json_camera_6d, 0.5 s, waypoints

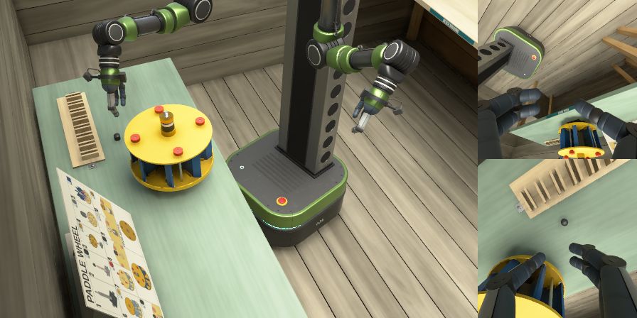R -385 -165 1664, 1 70 71, 3 -71 70, 36, tips 0 -27 145, 12 26 147, -12 26 147. L 341 -99 1537, -32 58 75, -34 67 -66, 45, tips 0 32 129, 12 -30 130, -12 -31 131. Base. Camera 1230, -1 -70 -71
{"right": {"position": [-0.385, -0.165, 1.664], "rotation": [-0.999, -0.012, 0.031, 0.031, -0.709, 0.704], "gripper": 0.036, "thumb": [0.000, -0.027, 0.145], "index": [0.012, 0.026, 0.147], "middle": [-0.012, 0.026, 0.147]}, "left": {"position": [0.341, -0.099, 1.537], "rotation": [0.883, 0.469, 0.016, -0.342, 0.667, -0.662], "gripper": 0.045, "thumb": [0.000, 0.032, 0.129], "index": [0.012, -0.030, 0.130], "middle": [-0.012, -0.031, 0.131]}, "base": [0.000, 0.000, 0.000]}

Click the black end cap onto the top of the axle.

{"right": {"position": [-0.419, -0.110, 1.758], "rotation": [-0.989, -0.102, 0.109, 0.149, -0.705, 0.693], "gripper": 0.036, "thumb": [0.000, -0.027, 0.145], "index": [0.012, 0.026, 0.147], "middle": [-0.012, 0.026, 0.147]}, "left": {"position": [0.341, -0.099, 1.537], "rotation": [0.883, 0.469, 0.016, -0.342, 0.667, -0.661], "gripper": 0.046, "thumb": [0.000, 0.033, 0.130], "index": [0.012, -0.030, 0.130], "middle": [-0.012, -0.031, 0.131]}, "base": [0.000, 0.000, 0.000]}
